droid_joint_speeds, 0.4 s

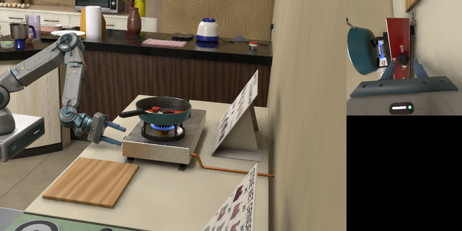R joints -35 55 -59 129 -19 -72 -44, 650 -85 53, 97 2 -25, -25 -5 -97, 50. Torso joints 389. Base. Camera 1172 -1675 719, -18 93 -32, 98 21 4

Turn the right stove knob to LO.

[-0.27, -0.40, -0.39, 0.35, -0.34, 0.02, -0.02, 0.55, -0.002, 0.000, 0.000, 0.000]
